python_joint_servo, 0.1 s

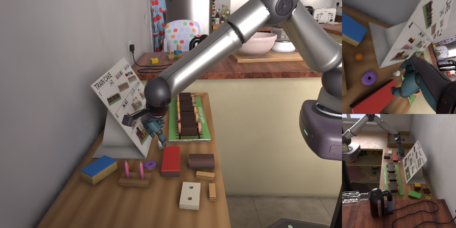R joints -32 51 -8 74 -39 61 82, 613 142 73, -21 -22 -95, 76 -65 -1, 36, tips 15 11 124, 15 82 125, 6 43 74, -10 40 66, -22 39 59. Torso joints 643. Base. Camera 355 858 494, 26 -88 -40, -96 -26 -4
arm.servo_j([-0.552, 0.896, -0.147, 1.291, -0.677, 1.064, 1.438])
arm.gripper.move(0.036)
arm.move_thumb(0.015, 0.011, 0.124)
arm.move_index(0.015, 0.082, 0.125)
arm.move_middle(0.006, 0.043, 0.074)
arm.move_ring(-0.010, 0.040, 0.066)
arm.move_little(-0.022, 0.039, 0.059)
torso.move(0.643)
base.move(0.000, 0.000, 0.000)

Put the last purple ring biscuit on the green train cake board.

arm.servo_j([-0.632, 1.061, -0.132, 1.070, -0.693, 1.244, 1.343])
arm.gripper.move(0.037)
arm.move_ring(-0.010, 0.040, 0.065)
arm.move_little(-0.021, 0.039, 0.059)
